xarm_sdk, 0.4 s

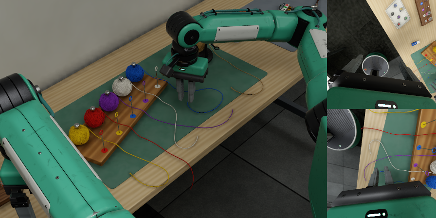R 393 -512 911, 0 1 -100, 94 -34 0, 17. L 649 -17 1111, 0 0 -100, 0 -100 0, 110. Camera 395 514 1763, 4 -75 -66, -100 -1 -5
right.set_servo_cartesian([392.9, -511.8, 910.7, -179.8, -0.5, 70.0])
right.set_gripper_position(134)
left.set_servo_cartesian([649.0, -17.0, 1110.6, -179.9, 0.1, 0.0])
left.set_gripper_position(850)

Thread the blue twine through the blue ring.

right.set_servo_cartesian([384.0, -549.2, 878.1, -179.7, -0.4, 103.3])
left.set_servo_cartesian([649.0, -16.9, 1110.6, -179.9, 0.1, 0.0])
